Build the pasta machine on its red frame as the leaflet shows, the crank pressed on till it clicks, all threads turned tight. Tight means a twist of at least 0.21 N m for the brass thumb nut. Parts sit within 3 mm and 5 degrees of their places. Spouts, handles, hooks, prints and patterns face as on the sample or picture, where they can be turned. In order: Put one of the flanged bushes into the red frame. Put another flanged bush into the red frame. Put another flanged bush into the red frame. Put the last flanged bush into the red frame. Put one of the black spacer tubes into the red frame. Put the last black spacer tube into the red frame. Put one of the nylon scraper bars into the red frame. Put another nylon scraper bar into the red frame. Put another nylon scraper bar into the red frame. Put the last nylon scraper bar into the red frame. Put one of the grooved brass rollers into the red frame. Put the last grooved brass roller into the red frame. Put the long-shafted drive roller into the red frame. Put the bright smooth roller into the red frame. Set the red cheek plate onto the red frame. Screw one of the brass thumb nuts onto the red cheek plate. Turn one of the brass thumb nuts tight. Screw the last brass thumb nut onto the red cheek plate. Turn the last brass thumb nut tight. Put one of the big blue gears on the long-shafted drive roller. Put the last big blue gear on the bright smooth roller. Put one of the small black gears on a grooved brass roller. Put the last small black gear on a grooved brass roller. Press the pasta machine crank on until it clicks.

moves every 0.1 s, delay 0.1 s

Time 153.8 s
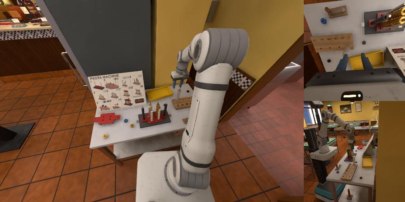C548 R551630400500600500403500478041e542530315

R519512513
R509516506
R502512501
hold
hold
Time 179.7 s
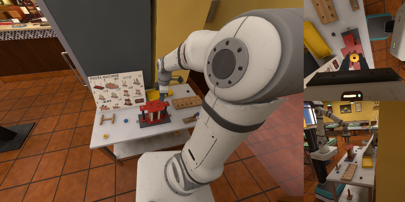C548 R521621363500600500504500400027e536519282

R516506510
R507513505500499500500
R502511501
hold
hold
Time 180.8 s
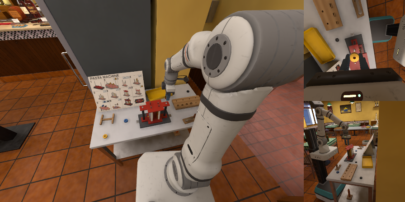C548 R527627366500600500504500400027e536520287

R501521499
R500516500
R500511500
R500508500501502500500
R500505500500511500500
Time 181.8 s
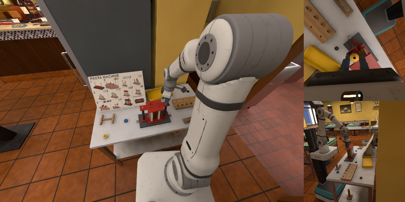C548 R527637366500600501449501414027e535521293

R500502501500558500500
R501502501500558500500
R501502501500558500500
R501502501500558500500
R501502501500559500500
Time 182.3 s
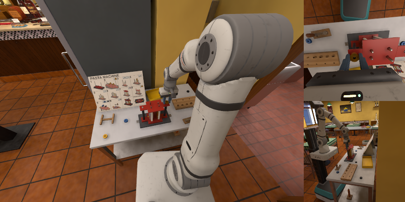C548 R527638366500600501401501486027e536521293

R502501501500559500500
R502501501500558500500
R502501501500558500504
R502501501500558500500
R503501501500558500500
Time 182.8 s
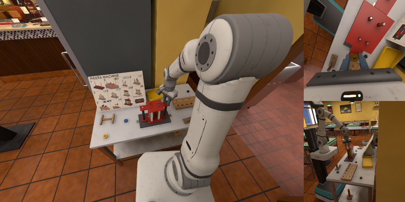C548 R527638366500600501435500576027e536521293

R503501501500558500500
R503501500500559500500
R503501500499559500500
R503501500499558499500
R503501499499558499500
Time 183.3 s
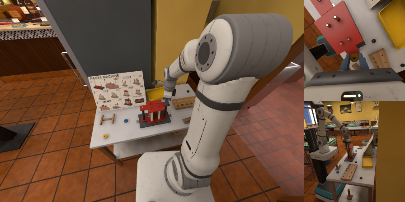C548 R527638366499600501539500592027e536521293

R503501499499556499500
R503501499500547500500
R502501499500535500500
R502501499499520500500
hold
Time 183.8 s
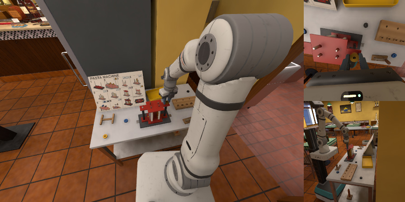C548 R527638366500600501591500542027e536521293

hold
hold
R501500499500501499511
hold
hold
R501499500
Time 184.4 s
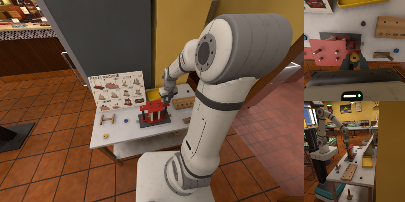C548 R527638366500600501594500535029e535521293

R500499500
hold
hold
hold
hold
R500500500500489500500
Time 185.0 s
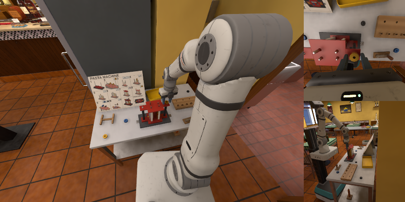C548 R527638366501600501594499535038e535521293

R500500500500476500500
R500500500500460500500
R500500500500450500500
R500500500500444500500
R500500500500443500500
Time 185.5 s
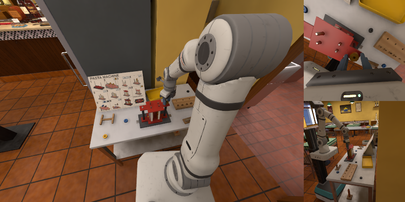C548 R527638366500600501551499586038e535521293

R500500500500443500500
R500499500499443500500
R500499500499443500500
R500500500500443500500
R500500500500443500500
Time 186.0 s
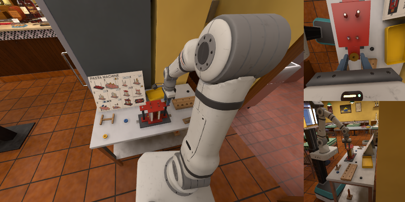C548 R527638366501600500465500594038e535521294

R500500500500442500500
R500500500500442500500
R500500500500443500500
R501499500500443500500
R500500500500443500500
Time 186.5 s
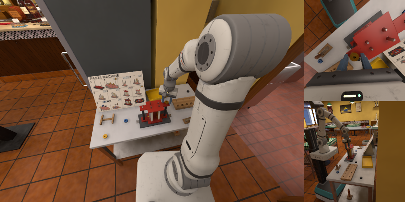C548 R527638366501600500401501511038e535521294

R500500500500443500500
R500500500500443500500
R500499500500442500500
R500500500500442500500
R500500500500443500500
